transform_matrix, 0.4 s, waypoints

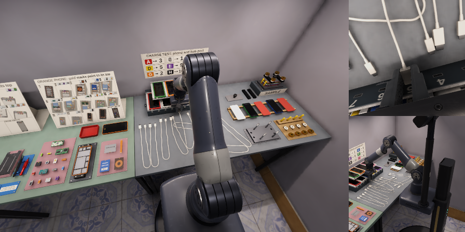R 590 -3 36, 0 0 -100, -1 100 0, 15. Base. Head -11 52. Camera 16 139 735, 60 -12 -79, -19 -98 0
matrix: -1.000 -0.006 0.001 0.590 -0.006 1.000 0.003 -0.003 -0.001 0.003 -1.000 0.036; gripper: 0.015
base: 0.000 0.000 0.000
head: -0.190 0.909

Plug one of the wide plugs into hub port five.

matrix: -1.000 -0.006 -0.007 0.588 -0.006 1.000 0.003 -0.003 0.007 0.003 -1.000 0.035; gripper: 0.030
head: -0.191 0.908
